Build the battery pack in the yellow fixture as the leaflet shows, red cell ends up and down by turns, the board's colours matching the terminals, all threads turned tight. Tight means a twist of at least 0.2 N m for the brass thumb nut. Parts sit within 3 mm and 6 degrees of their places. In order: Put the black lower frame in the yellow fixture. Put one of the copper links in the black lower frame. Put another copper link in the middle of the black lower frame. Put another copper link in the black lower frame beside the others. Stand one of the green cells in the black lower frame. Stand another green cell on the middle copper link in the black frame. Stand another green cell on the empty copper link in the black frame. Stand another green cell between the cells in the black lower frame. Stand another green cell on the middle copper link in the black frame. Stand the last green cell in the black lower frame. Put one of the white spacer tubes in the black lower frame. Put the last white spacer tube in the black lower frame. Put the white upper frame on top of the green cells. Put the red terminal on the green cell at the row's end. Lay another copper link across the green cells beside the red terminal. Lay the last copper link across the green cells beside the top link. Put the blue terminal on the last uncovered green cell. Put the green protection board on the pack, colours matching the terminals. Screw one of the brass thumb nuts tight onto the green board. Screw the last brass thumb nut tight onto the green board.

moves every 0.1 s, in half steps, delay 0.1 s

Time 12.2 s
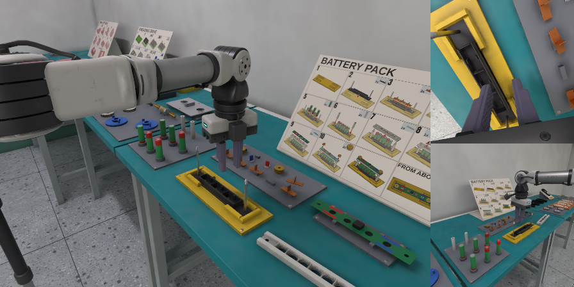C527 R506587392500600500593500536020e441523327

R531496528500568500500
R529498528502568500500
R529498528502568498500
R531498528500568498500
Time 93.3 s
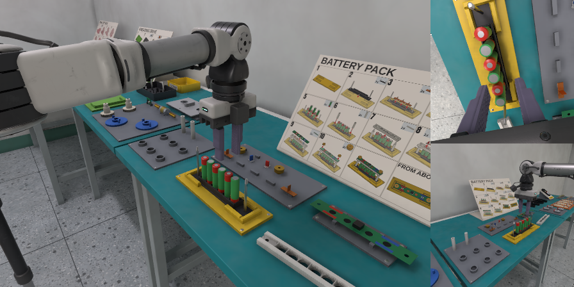C527 R503576388499600500581501559035e438521324

R460502621
R461502619
R460502621
R460502621
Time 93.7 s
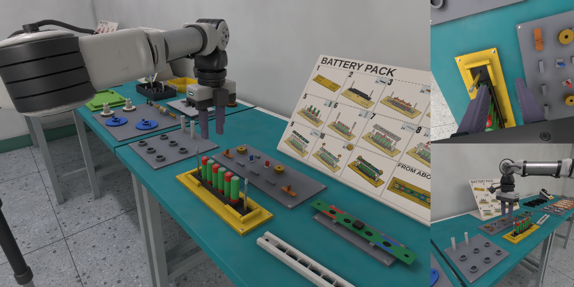C527 R494577415499600499581501559035e448519335

R460502621
R461502619
R461500617502500498500
R465500607
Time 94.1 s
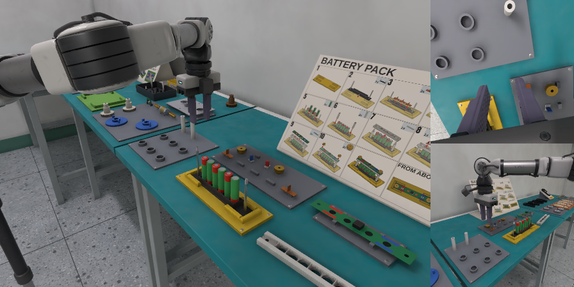C527 R486577441499600499581501559035e458517353

R470502594
R476506571
R485508548
R493510523
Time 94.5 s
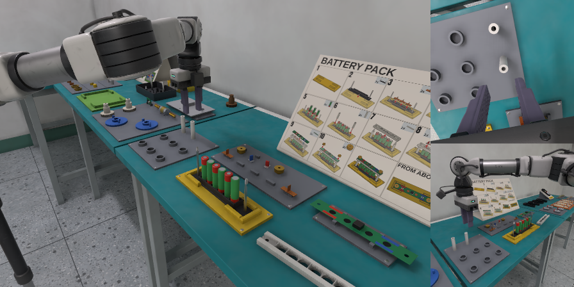C527 R480578460500600500581500559035e463517370

R498508508
R500504500
hold
hold
hold
